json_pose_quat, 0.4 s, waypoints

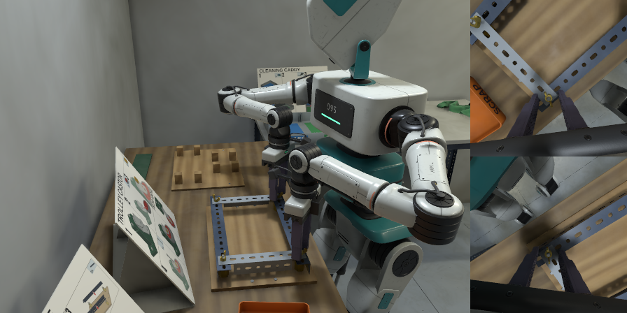R 278 -73 74, 0 0 -100, 82 57 0, 43. L 351 218 73, 0 0 -100, -75 -66 0, 43. Base. Camera 797 987 728, -30 -86 -41, -94 34 -2
{"right": {"position": [0.278, -0.073, 0.074], "rotation": [0.000, 0.465, 0.885, -0.001], "gripper": 0.043}, "left": {"position": [0.351, 0.218, 0.073], "rotation": [0.001, 0.911, -0.413, 0.000], "gripper": 0.043}, "base": [0.000, 0.000, 0.000]}

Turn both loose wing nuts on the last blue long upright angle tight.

{"right": {"rotation": [-0.002, 0.003, 1.000, -0.001]}, "left": {"position": [0.351, 0.219, 0.074], "rotation": [0.001, 0.998, 0.055, 0.001]}}
